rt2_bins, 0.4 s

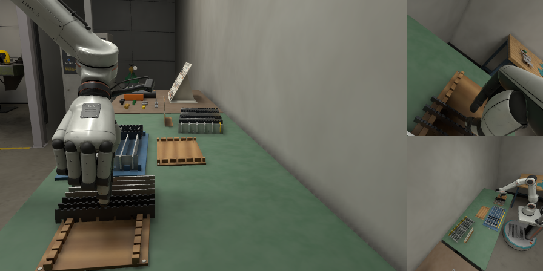R 488 -275 67, 0 0 -100, -19 -98 0, 2, tips 21 50 176, 22 83 178, 9 62 105, -14 57 94, -30 55 85. Base. Camera 482 -863 344, 33 91 -26, 94 -34 2

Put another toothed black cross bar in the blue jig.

0 127 125 117 129 127 128 251 128 128 128 128 128 128 128 128 128 128 128 128 128 128 128 128 128 128
